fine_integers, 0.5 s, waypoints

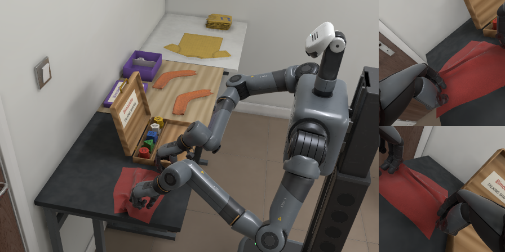R 551 120 37, 4 3 -100, 100 5 4, 8, tips 17 35 123, 25 59 124, 6 59 124, -13 40 66. L 561 314 35, 5 -3 -100, -100 -6 -5, 12, tips 17 -33 123, 25 -62 124, 6 -61 124, -13 -40 66. Base. Camera 181 1256 1102, 20 -79 -58, -96 -28 5
55080,11987,3742,21593,22688,726,786,1690,3469,12284,2457,5876,12414,560,5934,12403,-1310,4004,6608,56072,31417,3461,-22779,21444,-867,1159,1696,-3343,12293,2490,-6224,12419,560,-6081,12424,-1307,-3982,6645,0,0,0

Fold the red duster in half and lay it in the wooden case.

54776,12001,1359,21584,22715,656,1198,1697,3242,12301,2467,6086,12437,560,6089,12470,-1310,4002,6715,55666,31448,1245,-22789,21454,-839,1232,1693,-3274,12352,2489,-6118,12420,560,-6141,12449,-1309,-4047,6671,-14,0,-1
